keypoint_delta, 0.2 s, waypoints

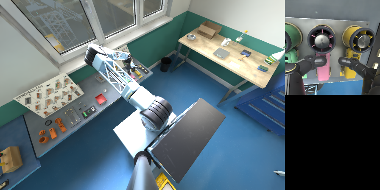R -144 967 864, 9 99 8, 75 -12 65, 27, tips 0 -26 156, 30 125 157, 0 24 160, -30 124 157. Camera 1025, 0 88 48, 100 0 0

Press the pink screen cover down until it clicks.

R500498500499501497505499503t500498503i500500500m500500500r500500501
